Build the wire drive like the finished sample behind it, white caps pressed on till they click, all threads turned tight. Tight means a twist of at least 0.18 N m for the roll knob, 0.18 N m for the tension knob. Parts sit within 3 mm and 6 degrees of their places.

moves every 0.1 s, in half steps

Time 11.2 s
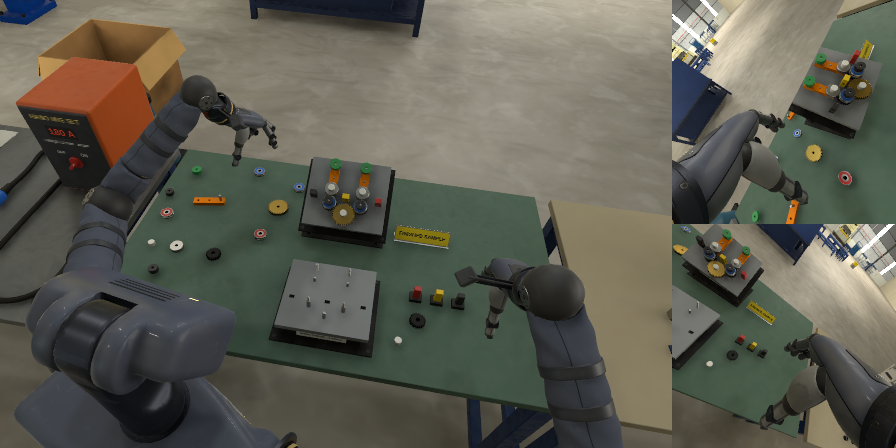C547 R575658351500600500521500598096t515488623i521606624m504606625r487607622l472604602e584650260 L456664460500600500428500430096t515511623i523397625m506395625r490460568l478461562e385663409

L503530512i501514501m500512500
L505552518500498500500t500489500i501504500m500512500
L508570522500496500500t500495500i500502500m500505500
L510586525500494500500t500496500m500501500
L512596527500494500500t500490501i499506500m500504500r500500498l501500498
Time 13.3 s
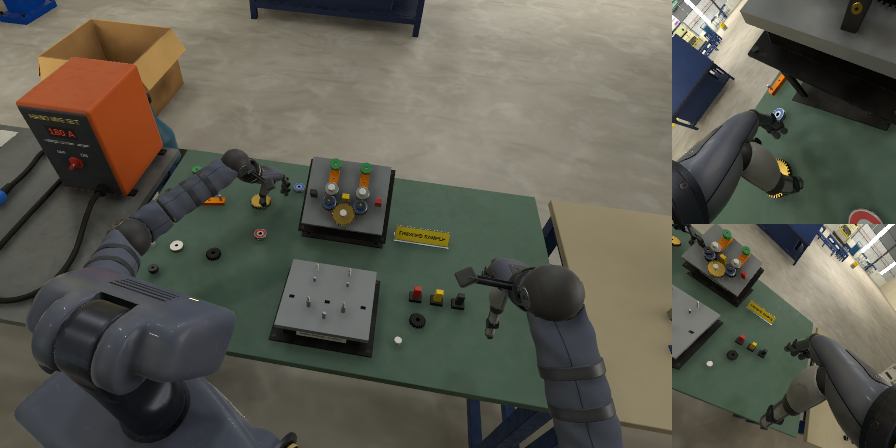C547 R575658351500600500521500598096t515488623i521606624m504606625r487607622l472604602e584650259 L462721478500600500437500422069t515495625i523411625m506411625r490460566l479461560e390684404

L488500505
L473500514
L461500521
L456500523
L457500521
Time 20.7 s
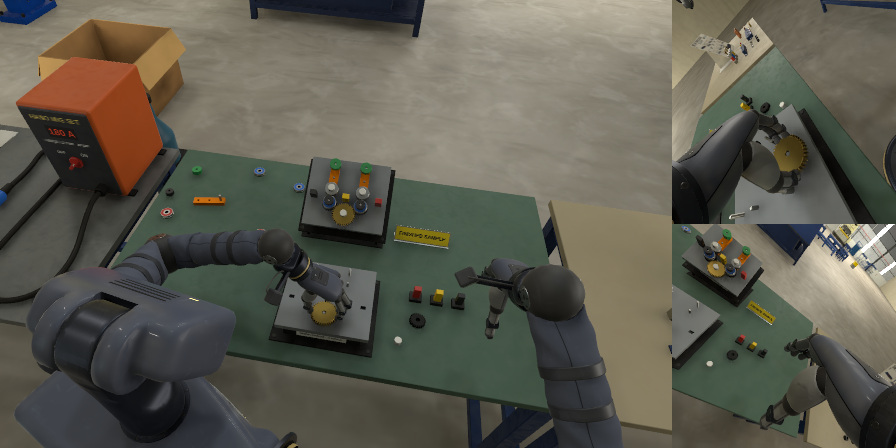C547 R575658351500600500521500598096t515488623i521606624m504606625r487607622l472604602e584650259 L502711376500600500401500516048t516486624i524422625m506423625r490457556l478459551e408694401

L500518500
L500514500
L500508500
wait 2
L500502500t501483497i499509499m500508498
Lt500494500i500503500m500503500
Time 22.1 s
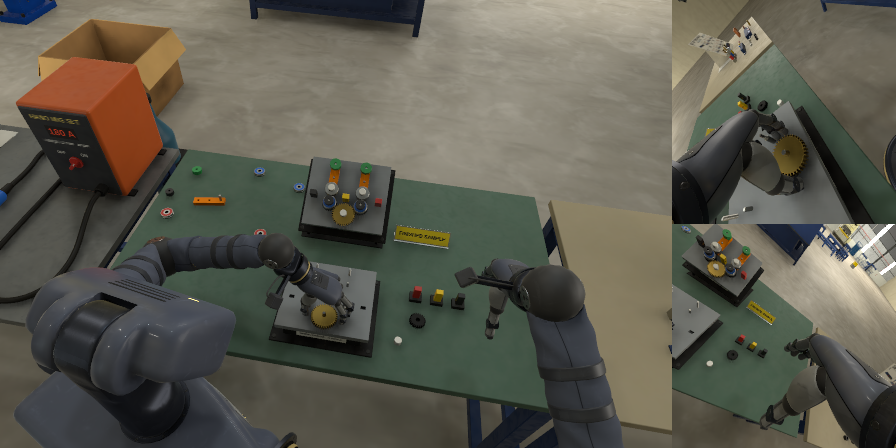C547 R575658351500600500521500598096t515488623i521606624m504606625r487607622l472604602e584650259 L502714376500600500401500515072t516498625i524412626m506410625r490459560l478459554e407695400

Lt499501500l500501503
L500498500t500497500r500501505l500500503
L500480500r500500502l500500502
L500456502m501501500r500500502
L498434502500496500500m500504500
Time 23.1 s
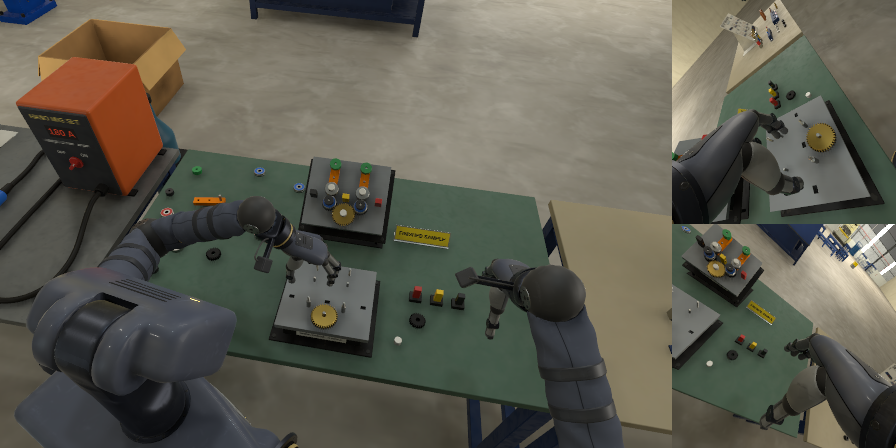C547 R576658351500600500521500598096t515488623i521606624m504606625r487607622l472604602e584650259 L494695388500600500400500497070t515496625i524411625m506410625r490460566l479461559e402685405

L438504589500472500500e417486496
L438506587500472500500
L438508587500470500500
L438508587500470500500
L438508589500472502500
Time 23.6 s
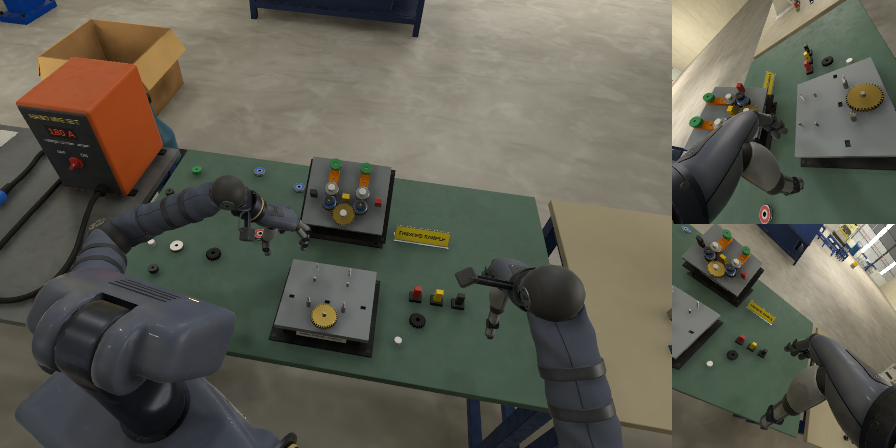C547 R575658351500600500521500598096t515488623i521606624m504606625r487607622l472604602e584650259 L476697414500600500405500468070t515496625i524411625m506410625r490460566l479461560e382682403

L438508589500472502500
L438508587500470500500
L440508585500470500500
L442506582502472500500
L445506576502476500500
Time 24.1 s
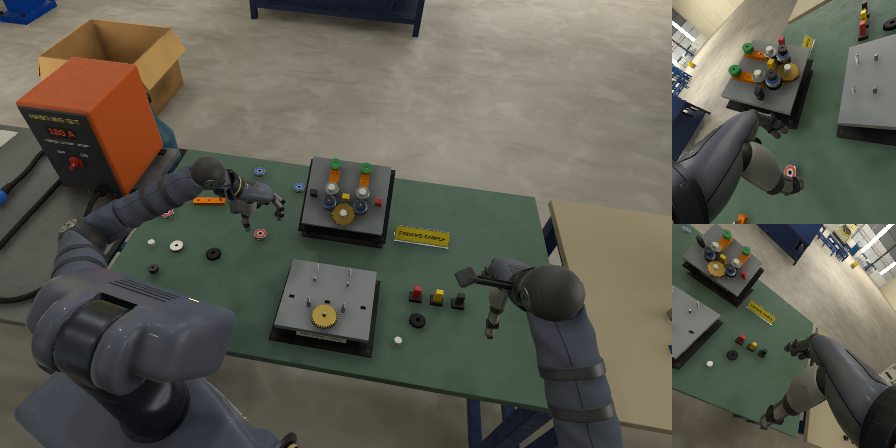C547 R575658351500600500521500598096t515488623i521606624m504606625r487607622l472604602e584650259 L460699436500600500417500444070t515496625i524411625m506410625r490460566l479461560e369679399

L454504563500482500500
L466504551500490500500
L480502528
L493500509502498502500
L500500500
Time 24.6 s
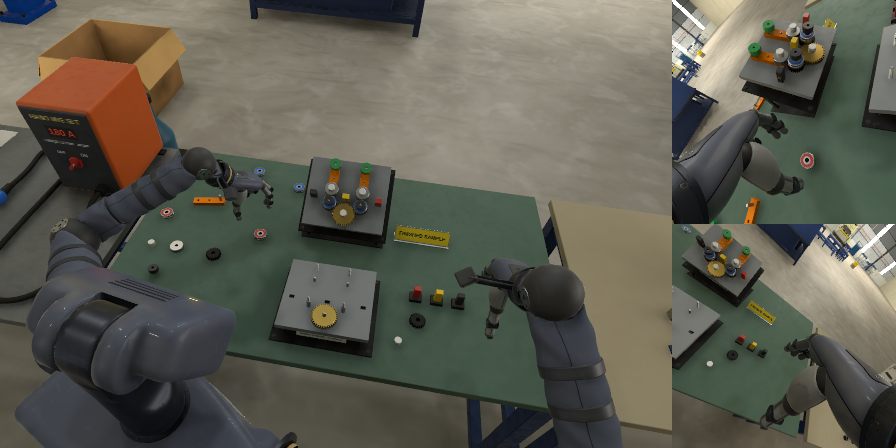C547 R575658351500600500521500598096t515488623i521606624m504606625r487607622l472604602e584650259 L453700445500600500421500439070t515496625i524411625m506410625r490460566l479461560e366677397

L502500500500500500500
L500500500
hold
hold
R498500500500500502500
R492502505502500506500e500498494
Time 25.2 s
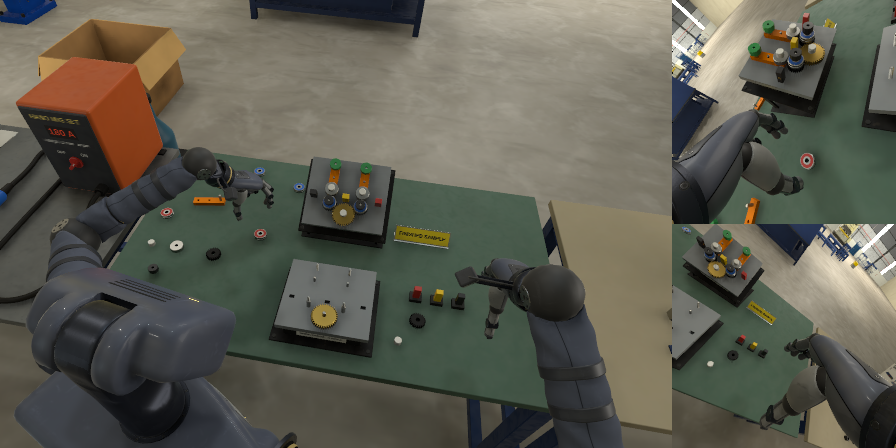C547 R575658351499600500521500598096t515488623i521606624m504606625r487607622l472604602e584650260 L453700445500600500421500439070t515496625i524411625m506410625r490460566l479461560e366677397

R483506509503500512500e500498498
R473508512501502518500e500500506
R465512517502504526500e501504510
R457512519502504534500e501506508
R449512522503504542500
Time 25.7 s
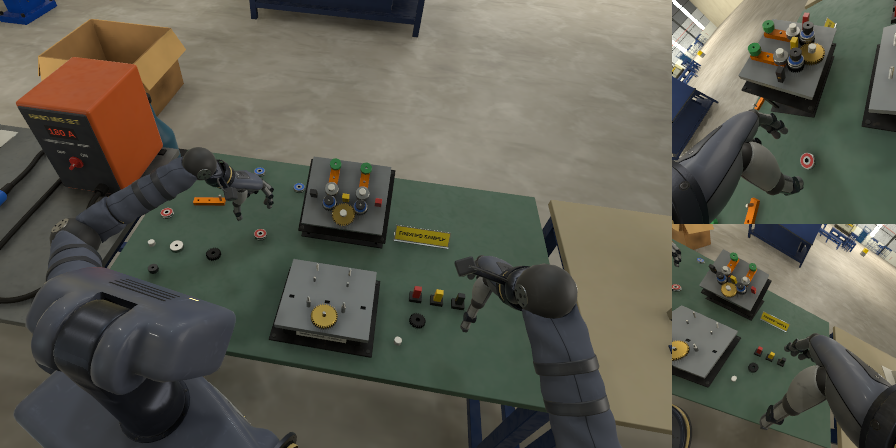C547 R565660355476597502523503597096t515488623i521606624m504606625r487607622l472604602e584651260 L453700445500600500421500439070t515496625i524411625m506410625r490460566l479461560e366677397

R440510524501508548500
R434506527498510556500
R430502527494512563500e503510514
R428496527491514569500
R428488529487516577500
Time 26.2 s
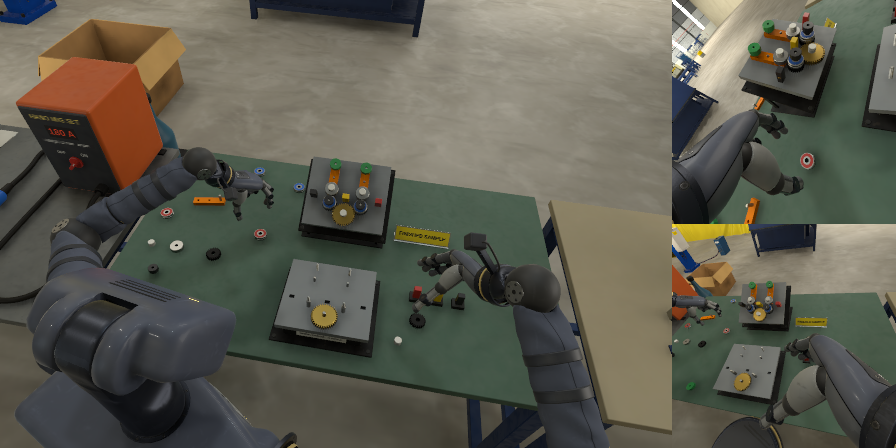C547 R545660363428569504527522594096t515488623i521606624m504606625r487607622l472604602e584654264 L453700445500600500421500439070t515496625i524411625m506410625r490460566l479461560e366677397

R432480531484520585500
R440474532476522590500e499522516
R448468536469522594500e499522514
R463464541461524601500e497530518
R481466545453526606500e497532514
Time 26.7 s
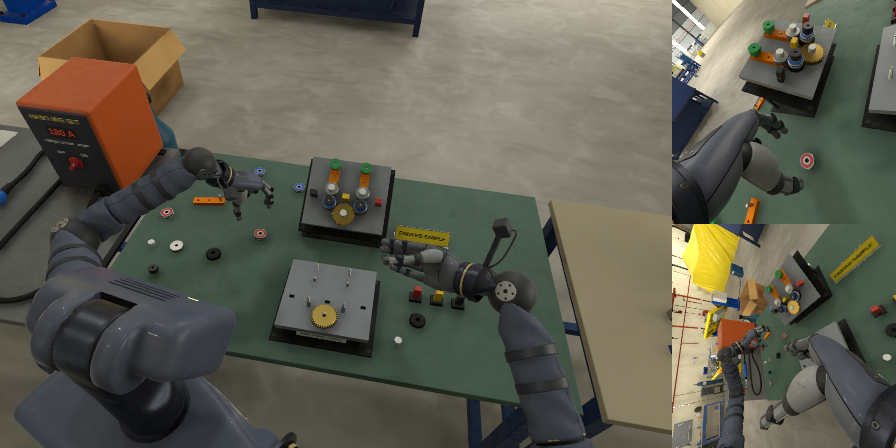C547 R530649373402491516506564577096t515488623i521606624m504606625r487607622l472604602e584661269 L453700445500600500421500439070t515496625i524411625m506410625r490460566l479461560e366677397

R498468552448524610500e497532512
R516472559444524614500e495534514
R533480564442524618500e493536515
R549490569440526619500e493532513
R559498570444528616500e493528517
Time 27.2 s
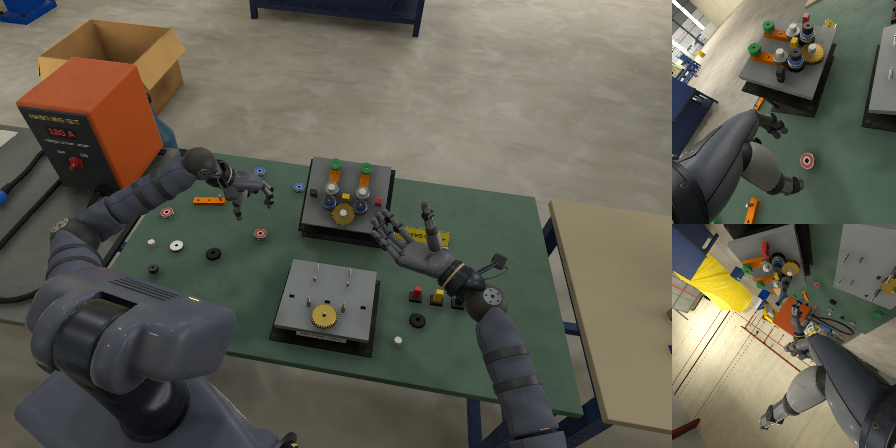C547 R541641392460429558441568544096t515488623i521606624m504606625r487607622l472604602e582670273 L454700445500600500421500439070t515496625i524411625m506410625r490460566l479461560e366677397

R563498562451530604500
R558494548462532585500
R548482533471534564500
R537474519477534546500
R530464506482534531500e503484510
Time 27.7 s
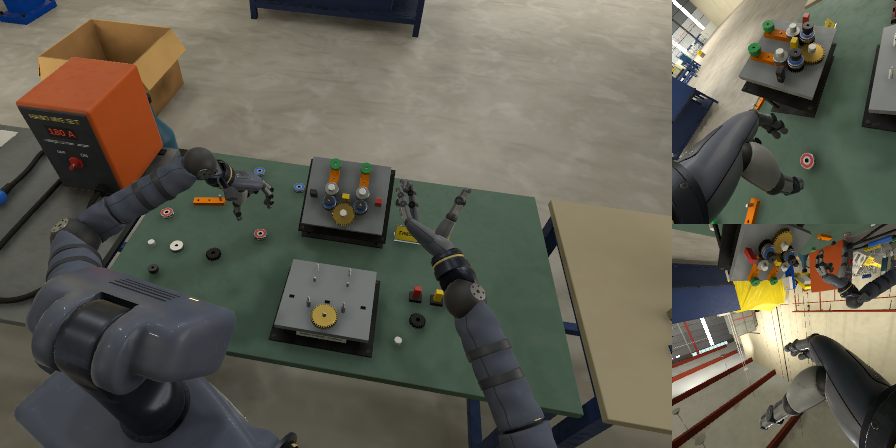C547 R557638403526444579421535550096t515488623i521606624m504606625r487607622l472604602e582672277 L453700445500600500421500439070t515496625i524411625m506410625r490460566l479461560e366677397

R524464494483534521500e503484510
R521470486481534517500e503482510
R521478480479532518500e503484508
R520490476475530522500e501484512
R520504474472530530500e501488514
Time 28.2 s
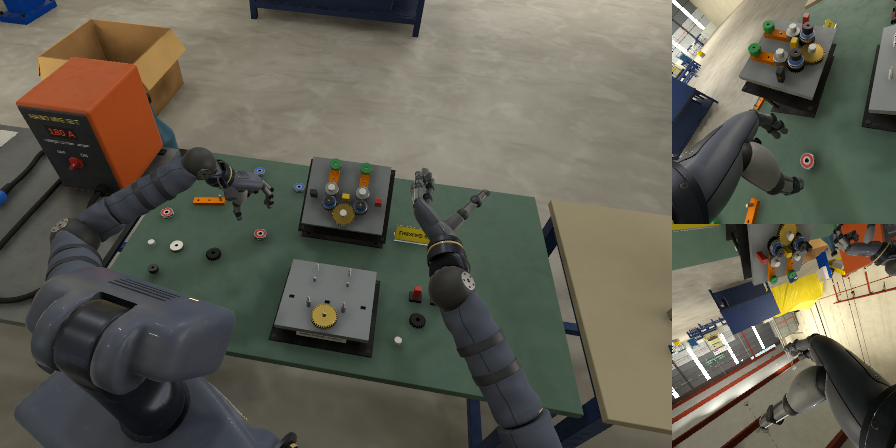C547 R564633398558468575432532566096t515488623i521606624m504606625r487607622l472604602e582668279 L453700445500600500421500439070t515496625i524411625m506410625r490460566l479461560e366677397

R522522474471528542500e497490520
R526542476470530558500
R528562478469532576500
R523574480472534588500
R515578483474536590500
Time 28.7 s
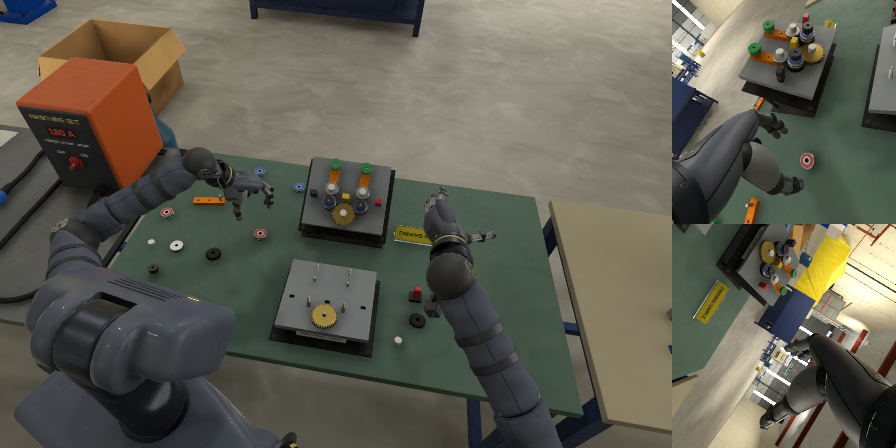C547 R571650392576533556439508579096t515488623i521606624m504606625r487607622l472604602e582667285 L453700445500600500421500439070t515496625i524411625m506410625r490460566l479461560e366677397

R505572486478536584500
R499564488481534578500
R493558488483534571500
R491552489485534565500
R487544491484532559500
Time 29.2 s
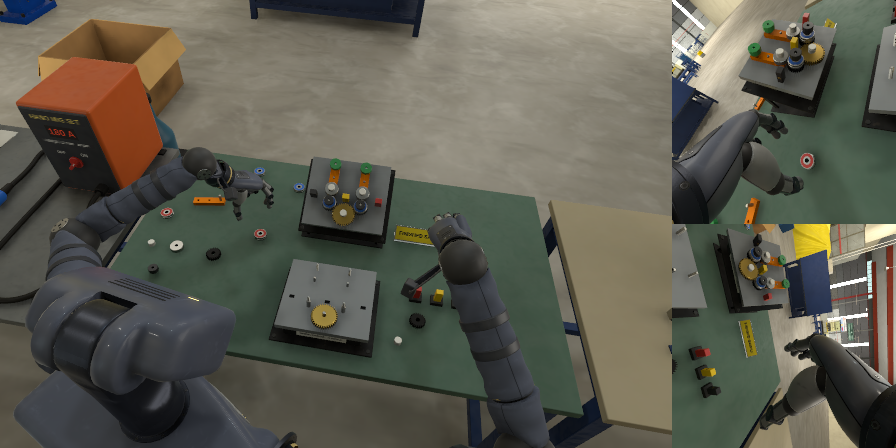C547 R569667388552581528465490593096t515488623i521606624m504606625r487607622l472604602e579672291 L453700445500600500421500439070t515496625i524411625m506410625r490460566l479461560e366677397

R485540491486528553500
R483532491485526547500
R485528491487526541500
R487522493489522537500
R489520493488518531500
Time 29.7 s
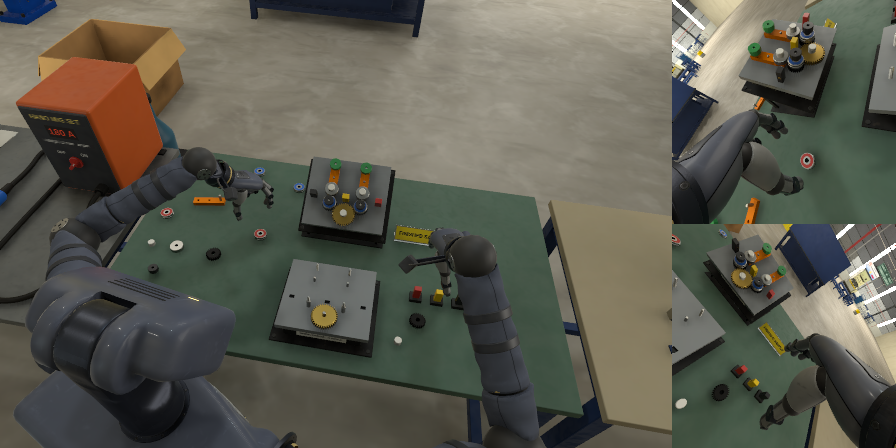C547 R563677384514599507494494600096t515488623i521606624m504606625r487607622l472604602e577676294 L453700445500600500421500439070t515496625i524411625m506410625r490460566l479461560e366677397

R489514493490516525500
R490510495491514519500
R492508497493510515500
R496506498497506510500
hold
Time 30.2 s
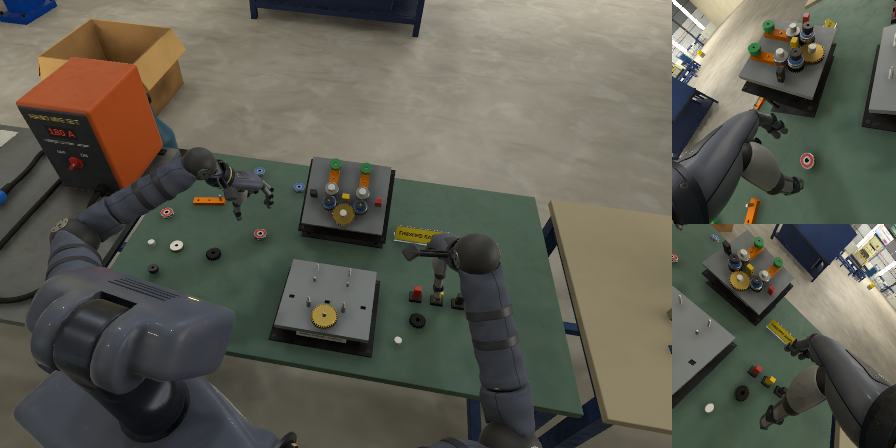C547 R561680383500600500504500600096t515488623i521606624m504606625r487607622l472604602e576677295 L453700445500600500421500439070t515496625i524411625m506410625r490460566l479461560e366677397

hold
hold
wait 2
Ri501500500r500494501l500499501
Ri502500500m501500500r500467498l502482507
Rm502500500r502439474l505451500
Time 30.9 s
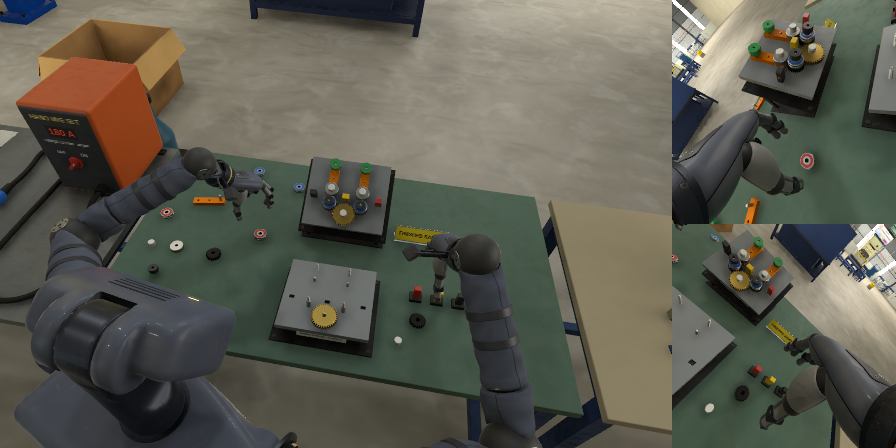C547 R561680383500600500504500600096t515488623i522605624m505606625r487583622l473592608e576677295 L454700445500600500421500439070t515496625i524411625m506410625r490460566l479461560e366677397

Ri502500500r502446453l507438474
Rr504471453l505458454
Rr502495473l504485462
Rr500499489l500501482
Rr500500495l500501494
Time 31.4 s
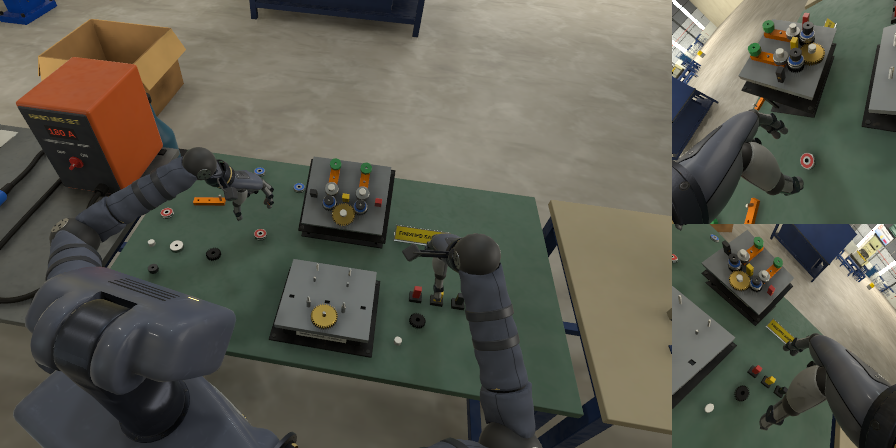C547 R561680383500600500504500600096t515488623i524605624m506606625r490540568l478539562e576677295 L453700445500600500421500439070t515496625i524411625m506410625r490460566l479461560e366677397

R500508500t500507501i500489501m500492500l500501497
R500524500498502500500t500512501i500485501m500488500
R500546498498508500500t500512501i500487500m500488500
R500568500500516500500t500512500i500489500m500488500
R500588500500526500500t500513500i500488500m500488500
